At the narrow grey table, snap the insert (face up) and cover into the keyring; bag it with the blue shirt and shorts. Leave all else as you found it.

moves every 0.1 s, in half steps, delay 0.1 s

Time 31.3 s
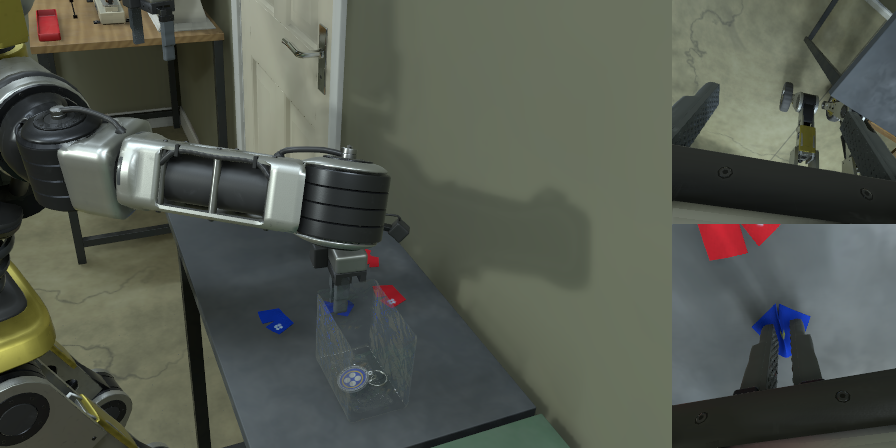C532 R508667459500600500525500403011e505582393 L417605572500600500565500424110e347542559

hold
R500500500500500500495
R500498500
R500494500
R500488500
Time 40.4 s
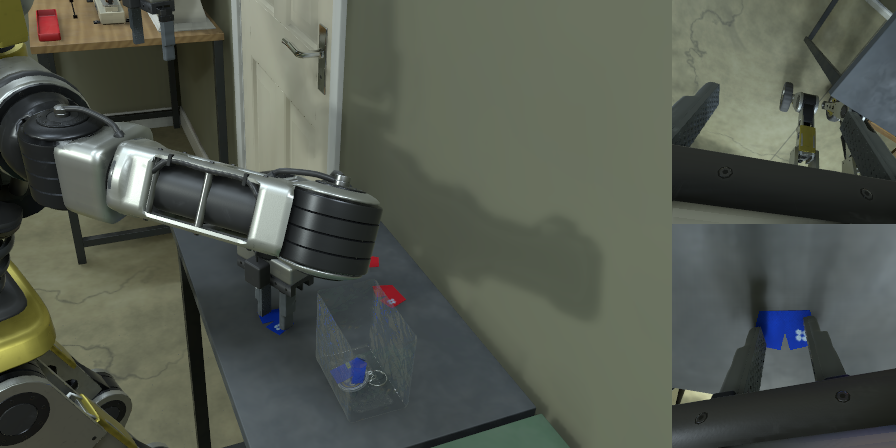C532 R484667450500600500575500434036e502585386 L417605572500600500565500424110e347542559

R500502500500500500490
R500502500500500500497
hold
hold
hold
R500502500500500500490
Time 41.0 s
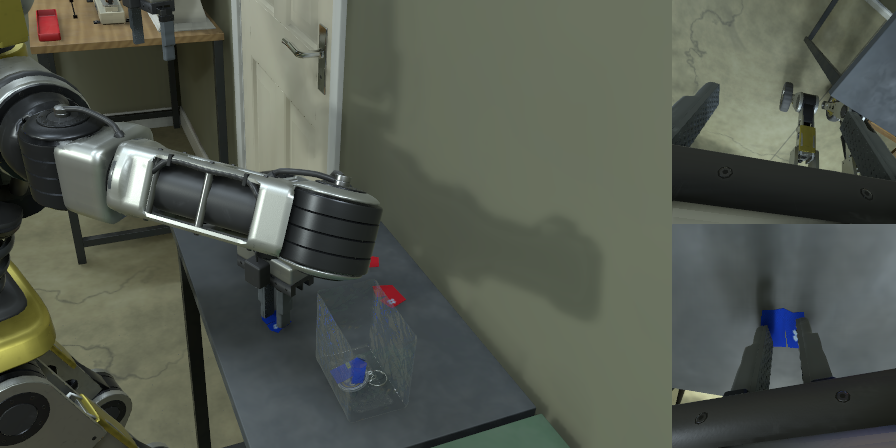C532 R484667450500600500575500434023e502585386 L417605572500600500565500424110e347542559

R500502500500500500490
R500502500500500500497
hold
hold
hold
R499500498500500500495
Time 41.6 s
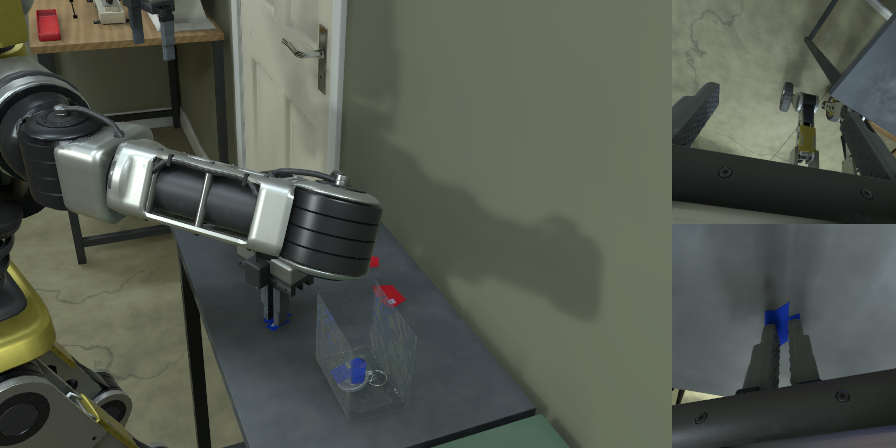C532 R484667450500600500575500434010e502585386 L417605572500600500565500424110e347542559

R499496498500500500495
R500492500
R501490502
R500484500
R500478500
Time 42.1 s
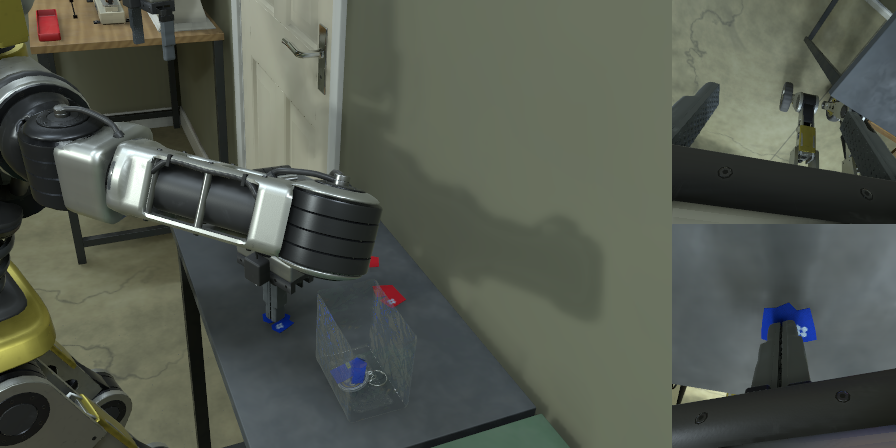C532 R484665450500600500575500434001e502585385 L417605572500600500565500424110e347542559

R500472500
R500472500
R502478499
R500488500
hold
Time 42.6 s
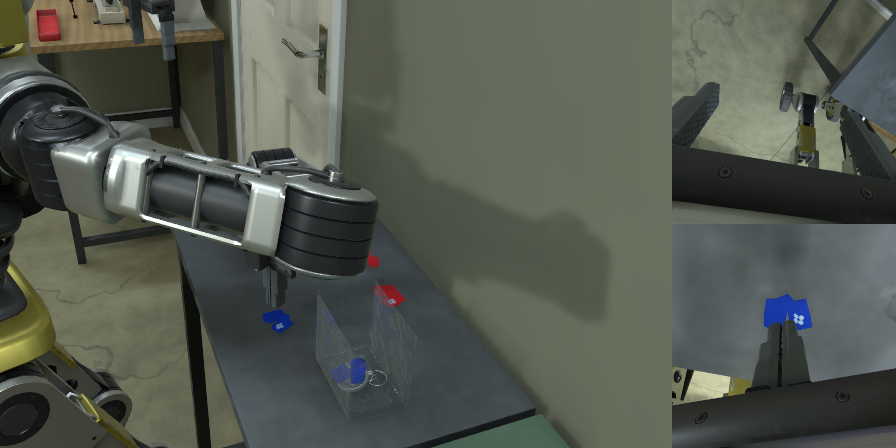C532 R484659450500600500575500434001e501583383 L417605572500600500565500424110e347542559

R500500500
hold
R500502500500502500535
R500504500500506500500
R502506499500508500500
R502506499500510500500
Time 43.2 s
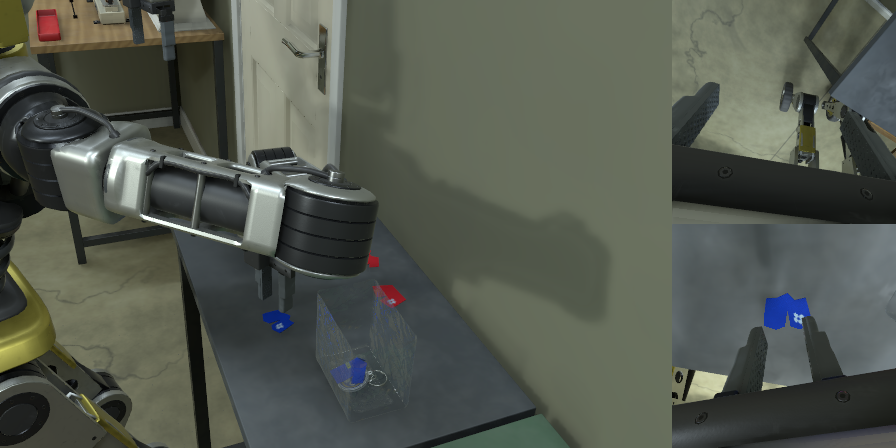C532 R484659450500600500573500432036e501583383 L417605572500600500565500424110e347542559

R502506499500510500500
R500506500500510500500
R500506500500510500500
R503506501500508500500
R503506501500508500500
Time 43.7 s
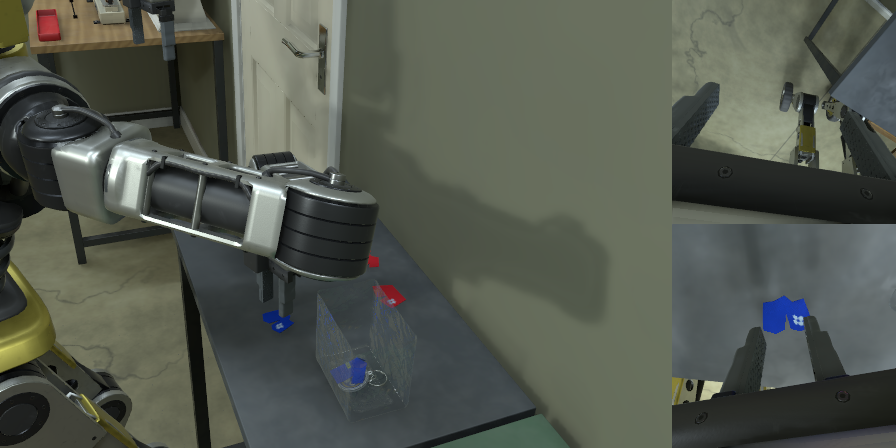C532 R484661450500600500567500425036e501584383 L417605572500600500565500424110e347542559

R500506500500510500500
R500506500501510502500
R500504500501510502500
R500510500500508500500
R502520499
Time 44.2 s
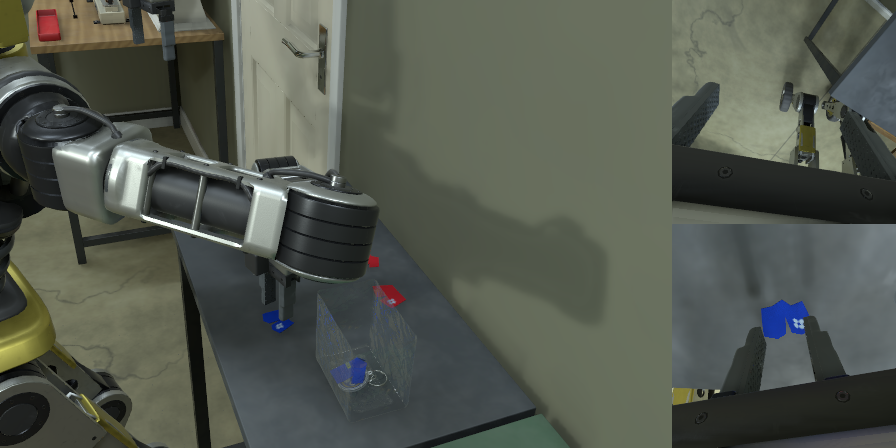C532 R485662450500600500560501420036e501584384 L417605572500600500565500424110e347542559

R502526499
R500522500
R498514501
R500506500
hold
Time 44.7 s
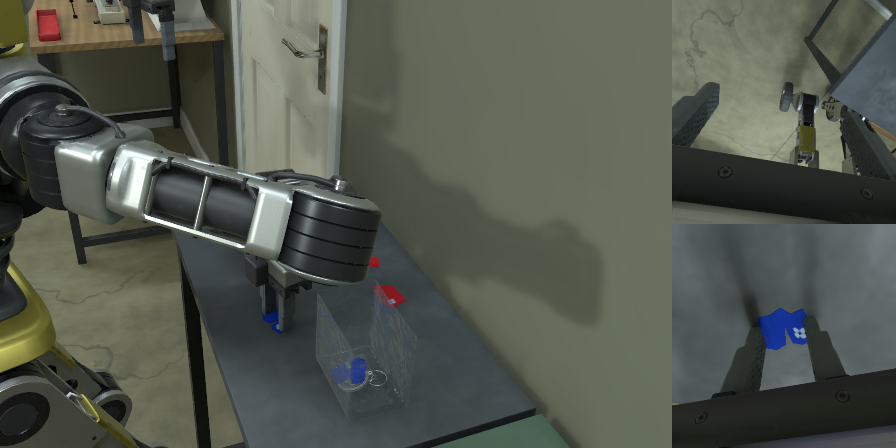C532 R485667450500600500559500419036e502586385 L417605572500600500565500424110e347542559

hold
R500504500500500500490
hold
hold
R499504498500500500497
hold
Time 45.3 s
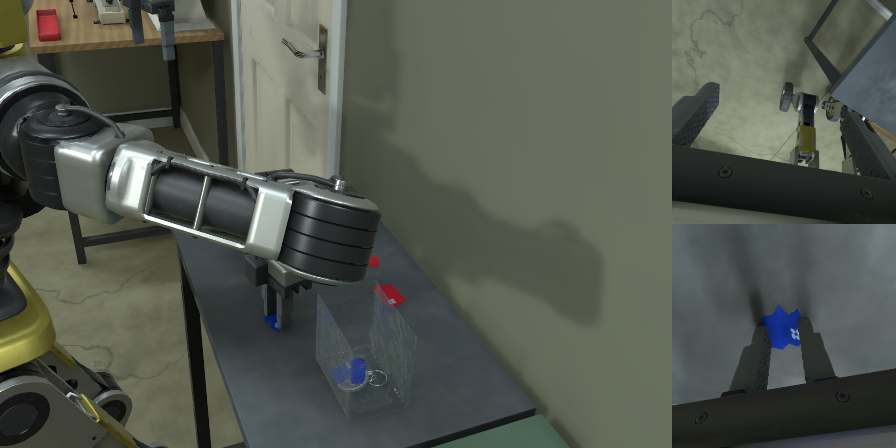C532 R485667450500600500559500419023e502586385 L417605572500600500565500424110e347542559

hold
R500504500500500500492
hold
R499504498501500502492
hold
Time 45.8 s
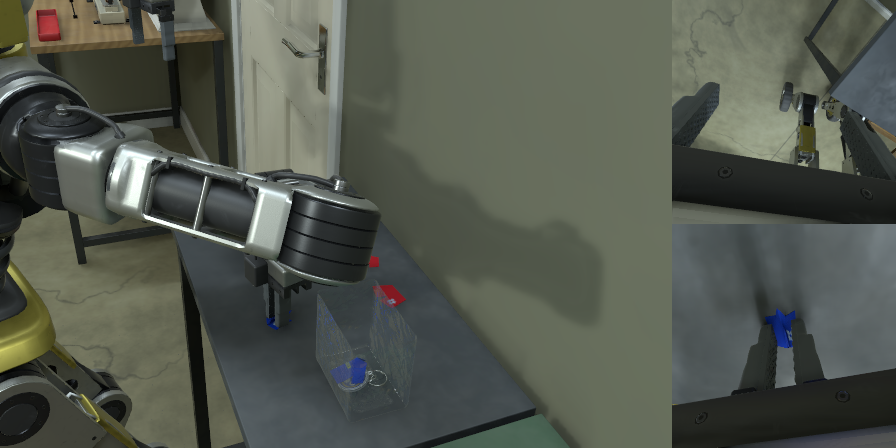C532 R485667450500600501559500419005e502586385 L417605572500600500565500424110e347542559

R500504500498500501495
R500500500
R500496500
R500492500
R500488500
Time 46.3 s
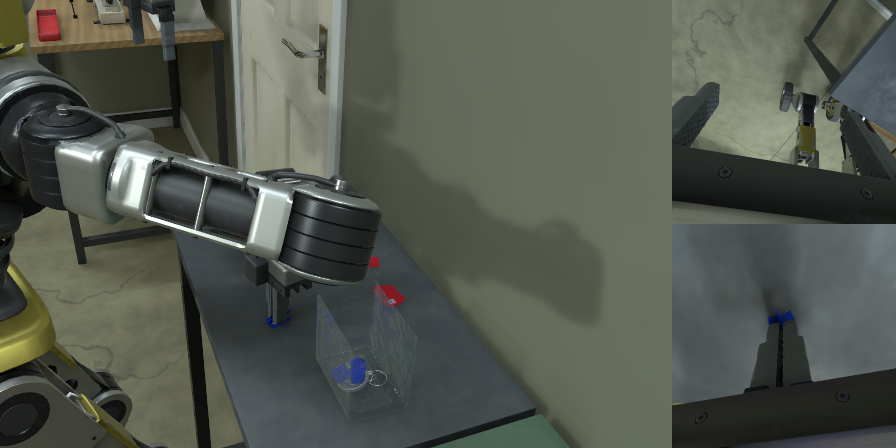C532 R485666450500600500559500419002e502586385 L417605572500600500565500424110e347542559

R500482500
R500476500
R499472498
R500472500
R500482500e499488496 Le500502500
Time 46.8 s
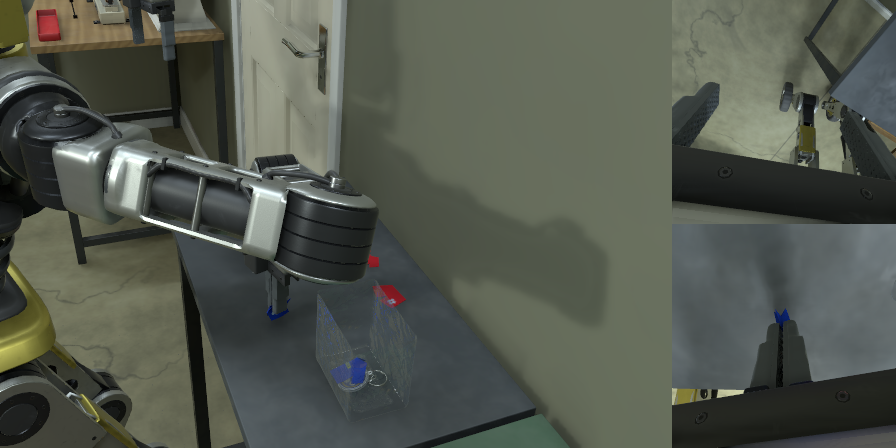C532 R485661450500600500559500419002e501584383 L417605572500600500565500424110e347542559

hold
hold
R500500500
R502498499
R505484496
R508466493
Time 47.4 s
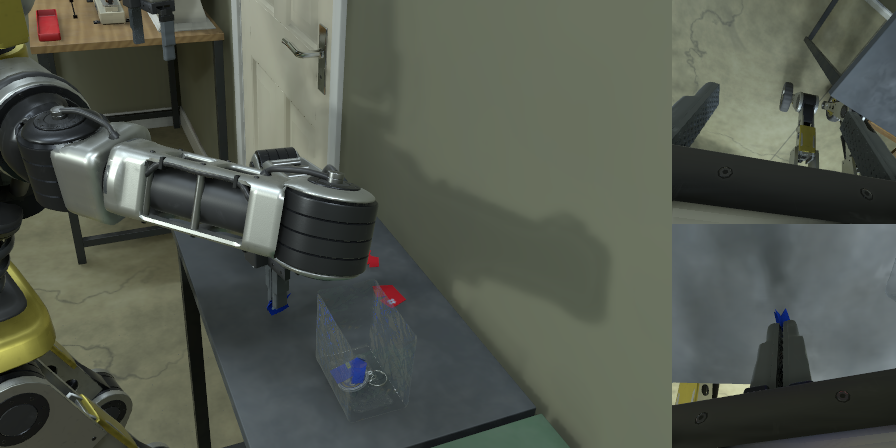C532 R485658450500600500559500419002e501583382 L417605572500600500565500424110e347542559

R514442485500504500500
R522422478500508500500
R526412472500508500500
R531410468500508500500
R541416458500510500500
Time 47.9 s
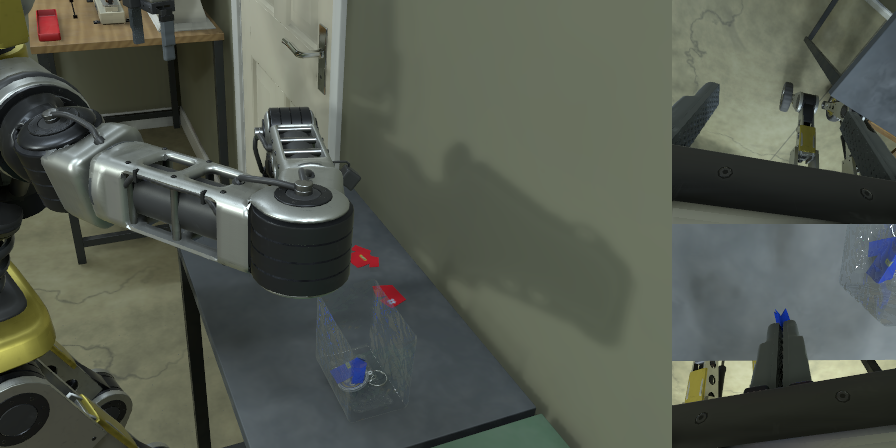C532 R491638444500600501554501416002e494580371 L417605572500600500565500424110e347542559

R552430448498514501500
R563458436498516501500
R569482430498518501500
R569496430498518501500
R563498436499518498500
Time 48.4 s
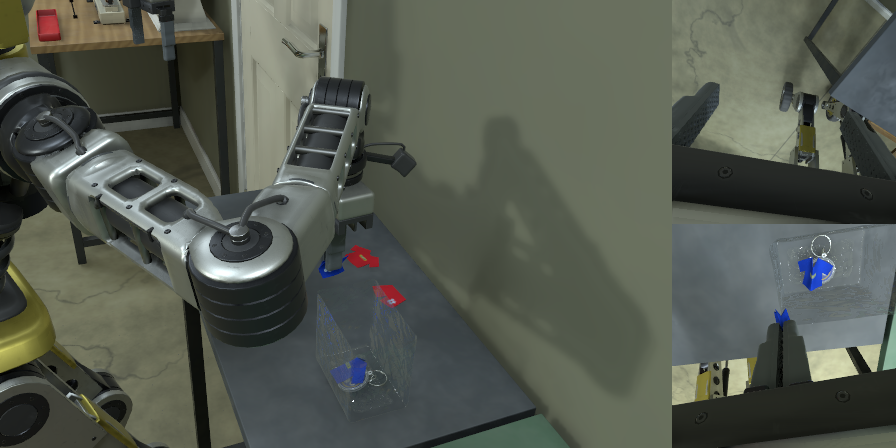C532 R507627427499600501542501409002e484583359 L417605572500600500565500424110e347542559

R547500452499514498500
R530500471499508498500
R514500487
R505500496500502500500
hold
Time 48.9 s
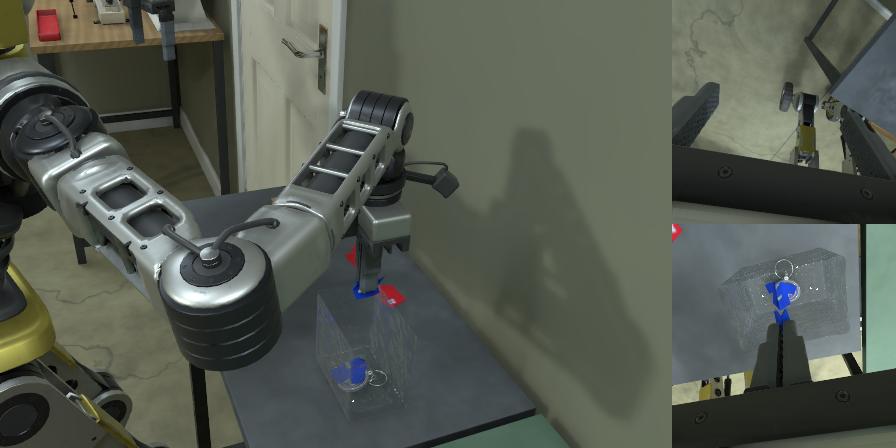C532 R515627420500600501536500407002e481584357 L417605572500600500565500424110e347542559

hold
R500516500
R500532500
R500554500
R500572500
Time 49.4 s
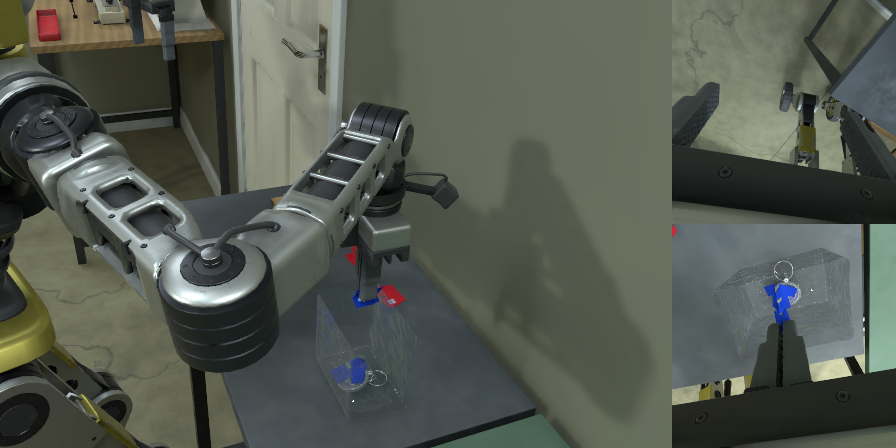C532 R515634420500600500535501406002e480585356 L417605572500600500565500424110e347542559

R500584500
R500584500
R498572501
R498556501
R500540500
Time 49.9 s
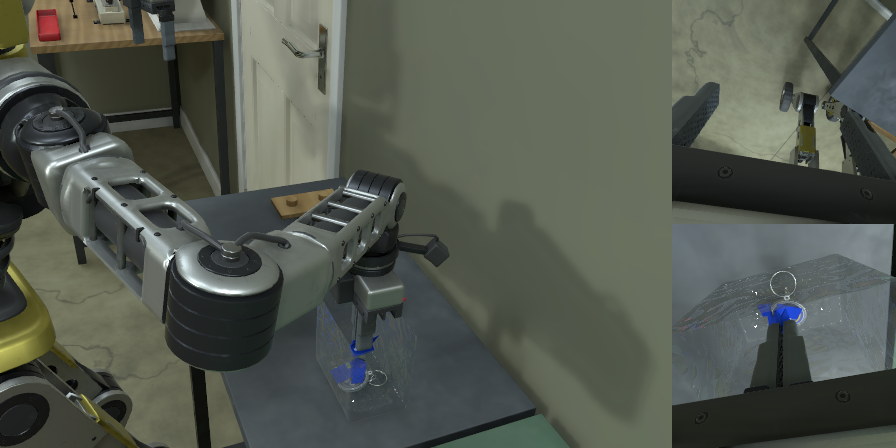C532 R514654420500600500535501406002e481585357 L417605572500600500565500424110e347542559

R500528500
R500516500
hold
hold
hold
R500498500500500500540
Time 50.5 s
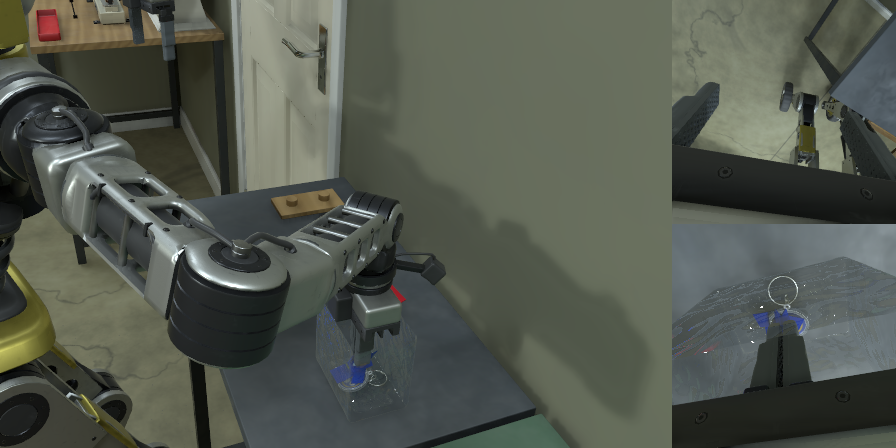C532 R514658420500600501535501406002e482585357 L417605572500600500565500424110e347542559

R500500500500500500540
R500500500500500500528
hold
hold
hold
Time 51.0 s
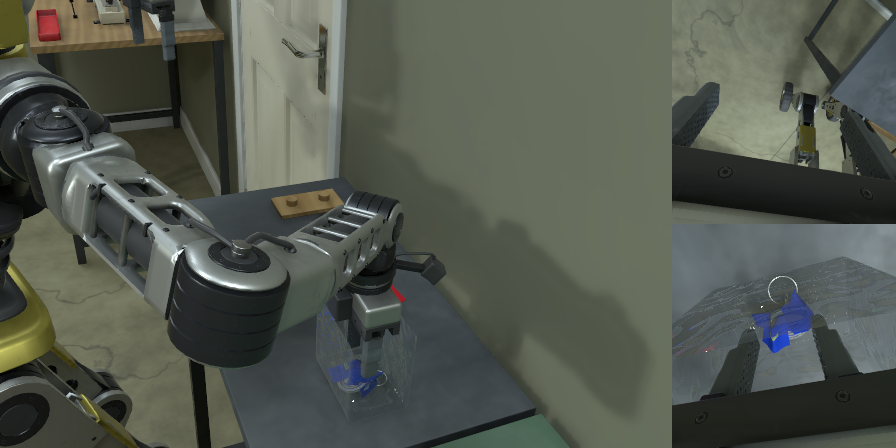C532 R515658420500600501535501406048e482585357 L417605572500600500565500424110e347542559

hold
hold
R500482500
R500460500
R500434500
R500414500
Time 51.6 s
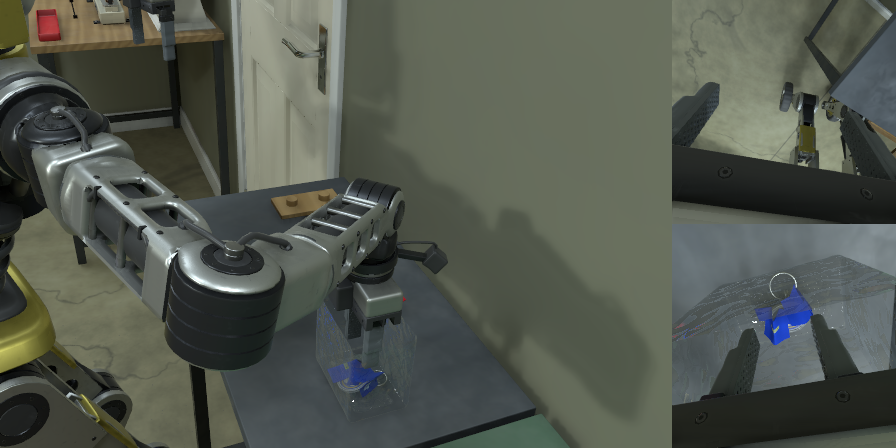C532 R515650420500600501535501406048e481585356 L417605572500600500565500424110e347542559

R497400499
R494398494498500501540
R476414479498500501540
R460434465500500500540
R460458465500500500523
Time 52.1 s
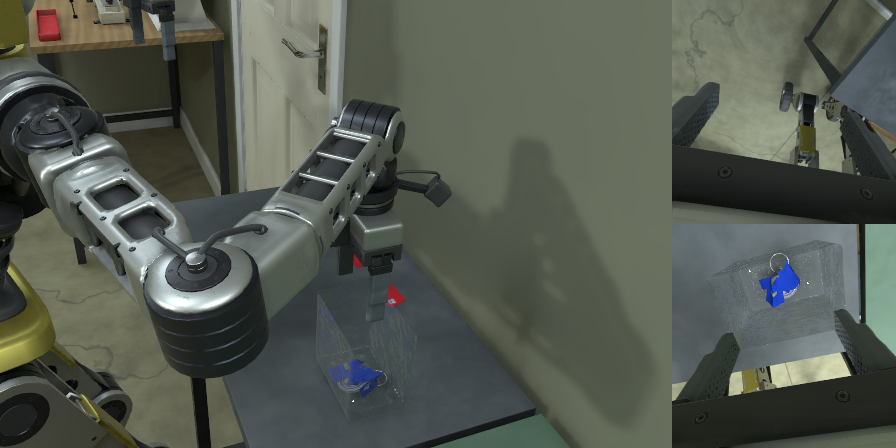C532 R510626416500600501535500406096e476585353 L417605572500600500565500424110e347542559

R473476476e476514485
R486492490
R495498498
hold
hold
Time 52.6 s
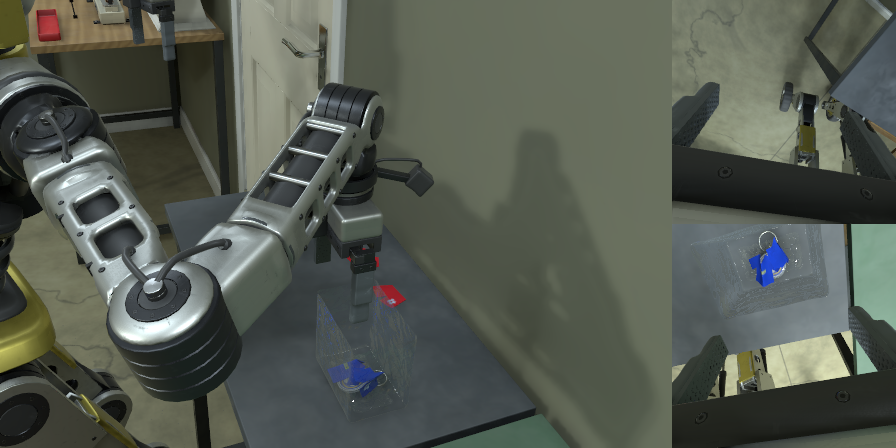C532 R506623412500600500535500406110e473587351 L417605572500600500565500424110e347542559

hold
hold
hold
hold
hold
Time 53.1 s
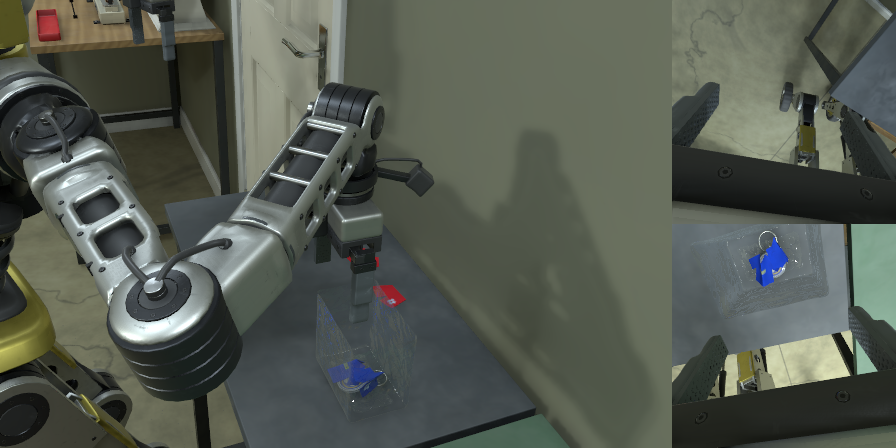C532 R506623412500600500535500406110e473587351 L417605572500600500565500424110e347542559

hold
hold
hold
hold
hold
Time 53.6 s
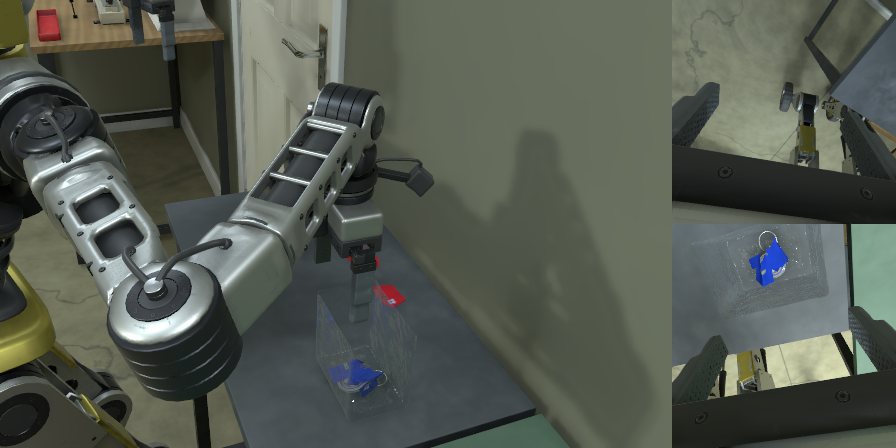C532 R506623412500600500535500406110e473587351 L417605572500600500565500424110e347542559

done
